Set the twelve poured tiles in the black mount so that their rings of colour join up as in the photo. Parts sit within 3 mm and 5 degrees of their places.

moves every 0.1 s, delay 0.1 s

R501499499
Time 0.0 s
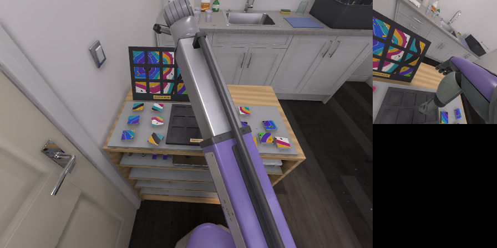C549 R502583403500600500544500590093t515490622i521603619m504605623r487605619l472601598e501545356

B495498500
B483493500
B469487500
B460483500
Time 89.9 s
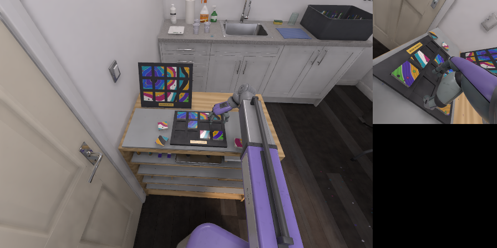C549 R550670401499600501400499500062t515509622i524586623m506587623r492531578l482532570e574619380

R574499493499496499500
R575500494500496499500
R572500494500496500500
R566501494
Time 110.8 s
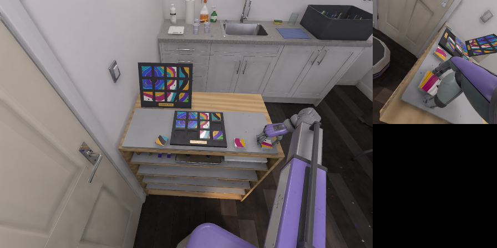C549 R609679372500600500401500512062t515509622i524586623m507587623r491531578l482532570e624627351

hold
Rt500504500i500495500m499497500
Rt500506500i500494500m499495500
Rt500505500i500494500m500495500
Ri500494500m500495500
Rt500497500i500499500m500495500
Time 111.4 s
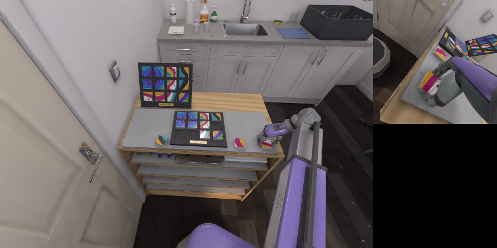C549 R609679372500600500401500512053t515513622i524581623m506582623r491531578l482532570e624627351

Rm500495500
Rt500503500i499498500m500499500
Rt501511499i499495500m500499500r500500497l501500498
Rt501517498i499492500m500496499r500499496l501499496
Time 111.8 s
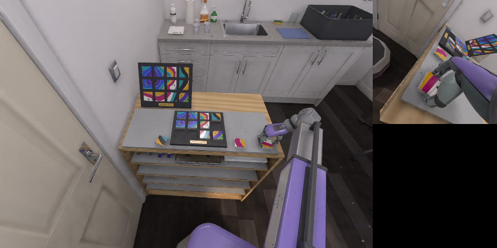C549 R609679372500600500401500512053t515510622i524580623m506579623r491531578l482532570e624627351

Rt501516497m500494498r500499496l502499496
R500496499t501516497i499490499m500492498r500499496l502499496
R500490499r500499496l502500496
R500484499r500499496l501499496
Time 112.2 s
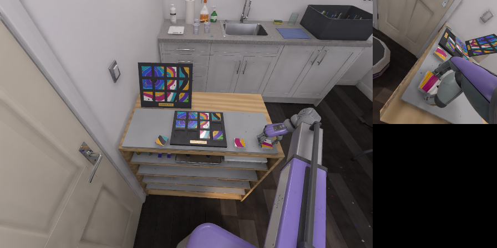C549 R609679372500600500401500512050t515514622i523579623m506580623r492530574l483531566e624627351

R500480499r500499496l501499496
R497480500500503500500r500499496l500499496
R492485500500507500500
R480491502500515500500r500499496
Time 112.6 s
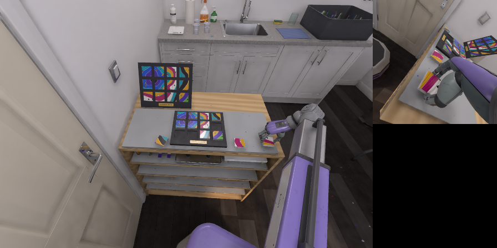C549 R609672372500600500401500514050t515514622i523579623m506579623r492529570l484530560e624621350

R465496504500526500500t500515497r500500496l500501498
R453498505500535500500
R449499505501539500500
R448499505501539500500r500500497
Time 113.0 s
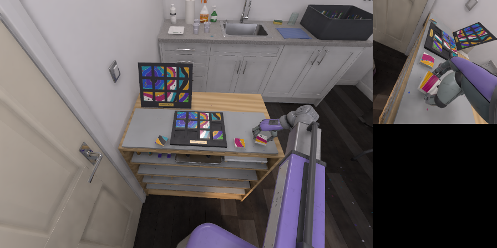C549 R597670374500600499410501543050t515514622i523579623m506579623r492528566l483531557e612619344

R448499505501540501500
R448499507501540501500
R448499509502540500500
R447499512501540499500
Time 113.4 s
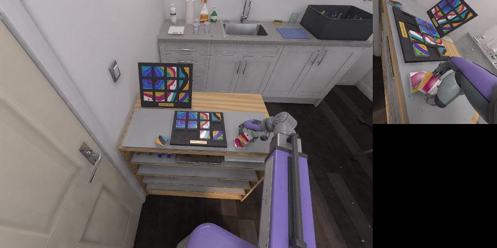C549 R578670376500600499444501583050t514514622i523579623m506579623r492528565l483531557e587619333

R447499516501540500500
R447498516501540500500
R446498512501540500500
R446498504501540499500
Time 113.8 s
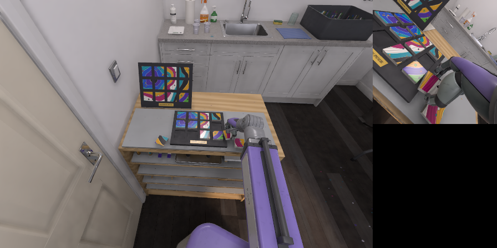C549 R557670382500600498494501600050t514514622i523579623m506579623r492528565l483531556e560619330

R446499498501540500500
R448499496502540499500
R448499498501540499500
R448498502500540500500
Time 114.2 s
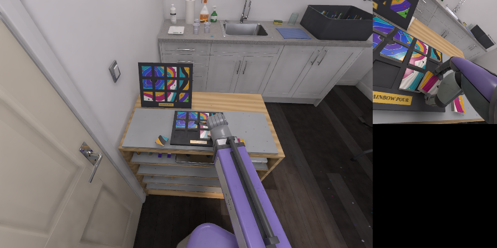C549 R537670383499600500546500589050t514514622i523579623m506579623r492528565l483531556e532619332

R448499505500540500500
R448499506500540500500t502515498
R448499506499540500500
R450499506499537500500
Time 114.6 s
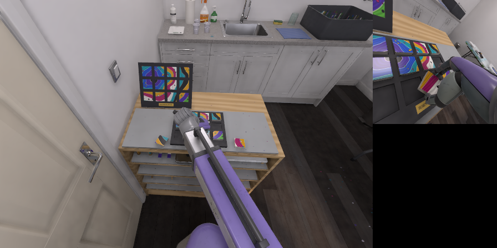C549 R516670384500600501585499553050t514514622i523579623m506579623r492528565l483531556e505620343

R454500506499535500500
R461502505499530501500
R470503504499523501500
R481504502499515501500
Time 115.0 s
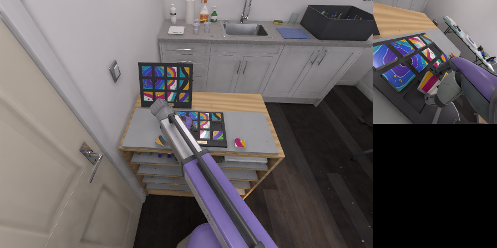C549 R499670387500600502600499509050t515514622i523579623m506579623r492528565l483531556e483620357

R489504501499508501500
R496503500499504501500
R499502500
hold
